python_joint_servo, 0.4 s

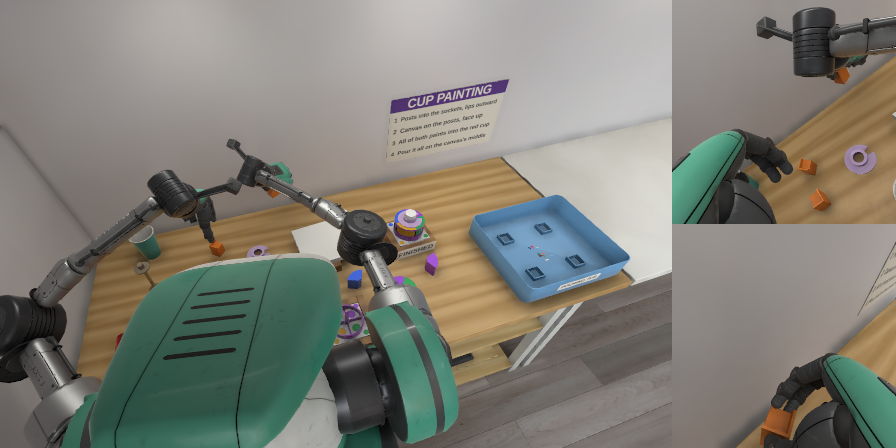R joints 97 9 -75 52 34 -85 113, 761 -90 138, 40 19 -90, 44 -90 1, 23, tips 15 28 124, 24 66 125, 6 66 125, -10 42 56, -22 41 51. L joints 106 38 -66 112 67 -101 66, 513 81 255, 0 0 -100, -100 0 0, 50, tips 15 -14 124, 24 -79 126, 6 -79 125, -10 -41 66, -21 -39 60. Torso joints 176. Base. Camera -117 -49 848, 67 -18 -72, -29 -96 -3
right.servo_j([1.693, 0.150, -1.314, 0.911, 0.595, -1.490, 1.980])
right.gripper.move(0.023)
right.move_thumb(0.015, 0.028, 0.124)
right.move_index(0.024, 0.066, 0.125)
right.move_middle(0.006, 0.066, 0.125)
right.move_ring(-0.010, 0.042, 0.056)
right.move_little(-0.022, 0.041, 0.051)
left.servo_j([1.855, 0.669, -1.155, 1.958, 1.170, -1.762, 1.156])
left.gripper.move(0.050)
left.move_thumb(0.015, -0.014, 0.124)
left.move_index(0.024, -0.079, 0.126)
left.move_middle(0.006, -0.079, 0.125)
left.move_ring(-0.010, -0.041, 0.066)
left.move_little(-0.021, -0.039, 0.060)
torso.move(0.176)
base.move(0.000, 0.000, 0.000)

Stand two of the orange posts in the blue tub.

right.servo_j([1.688, 0.168, -1.311, 0.929, 0.598, -1.487, 1.981])
right.gripper.move(0.009)
right.move_thumb(0.016, 0.039, 0.121)
right.move_index(0.023, 0.060, 0.124)
right.move_middle(0.006, 0.061, 0.123)
right.move_ring(-0.010, 0.043, 0.056)
right.move_little(-0.021, 0.041, 0.051)
left.servo_j([1.861, 0.647, -1.161, 1.947, 1.166, -1.770, 1.163])
left.move_middle(0.007, -0.079, 0.125)
base.move(0.000, -0.015, 0.000)
